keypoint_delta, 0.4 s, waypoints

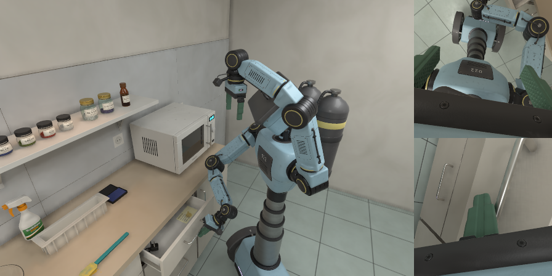R -33 1029 861, -70 71 -8, -69 -70 -16, 0. L 112 352 909, 0 100 0, -27 0 96, 110. Camera 1777, 0 46 89, 100 0 0

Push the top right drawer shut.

R425511523486487545483477556 L499500500
